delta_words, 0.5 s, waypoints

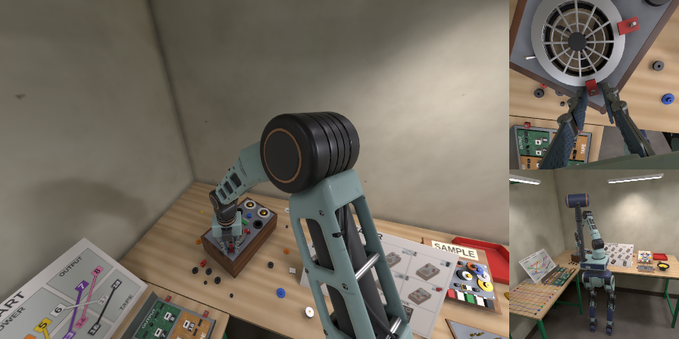R -94 636 374, -1 100 1, 100 1 10, 28. Base. Head 17 35. Camera 1576, 0 57 82, 100 0 0

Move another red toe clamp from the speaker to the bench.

R right 0 close 16 B500500500
